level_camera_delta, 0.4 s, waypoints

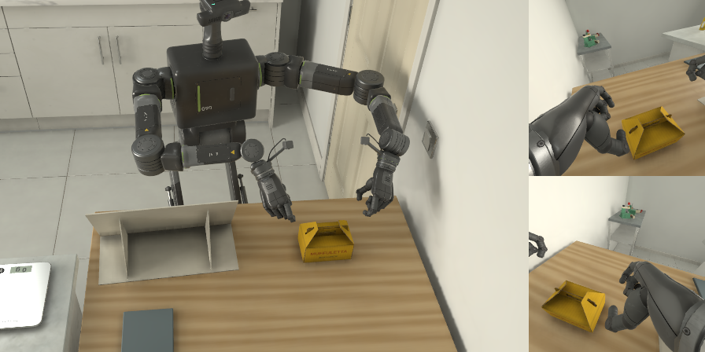R 143 1285 1202, 51 86 1, 14 -7 -99, 31, tips 16 15 107, 16 78 107, 6 44 74, -9 40 66, -21 39 60. L 349 1285 1231, -48 87 -13, -13 7 99, 31, tips 16 -15 107, 16 -78 108, 6 -43 74, -10 -40 66, -21 -39 59. Base. Camera 1466, 3 69 73, 100 -5 0

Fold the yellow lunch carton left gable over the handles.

done
